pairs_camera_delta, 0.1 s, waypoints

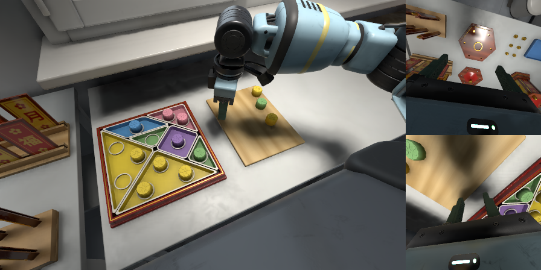R 58 -75 517, 0 57 82, -21 80 -56, 43. L -618 127 91, 0 57 82, -92 32 -22, 110. Base. Head -23 55. Camera 455, 0 -58 -82

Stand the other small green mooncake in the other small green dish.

R: position x=+56 y=-22 z=+16 rotation rx=-0.6 ry=+0.4 rz=-0.1 | L: position x=+1 y=+1 z=+1 rotation rx=+0.0 ry=+0.0 rz=+0.0 | base forward=+0 left=+1 turn_left=+0.0 | head pan=+1.0 tilt=+0.0
